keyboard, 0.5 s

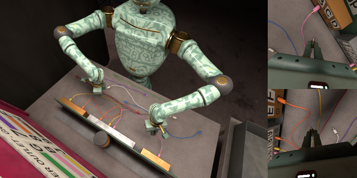R -210 741 409, -10 99 -2, -10 1 100, 12. L 143 740 151, 4 97 -24, -99 1 -16, 11. Base. Camera 842, 3 85 52, 100 -4 0

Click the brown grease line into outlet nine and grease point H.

R> a52 r1 s3 q18 x11 L> a110 w47 e13 x11
